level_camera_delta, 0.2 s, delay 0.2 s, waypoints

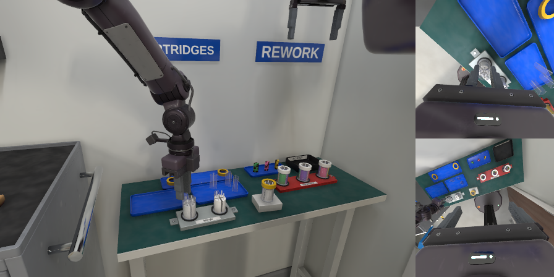R 286 -58 683, 0 100 0, 100 0 8, 110. L -60 354 538, 3 100 -2, 46 0 89, 25. Base. Camera 439, 1 34 94, 100 -2 0

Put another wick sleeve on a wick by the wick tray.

R500500499500500500500 L500503500500500500507 B500500500
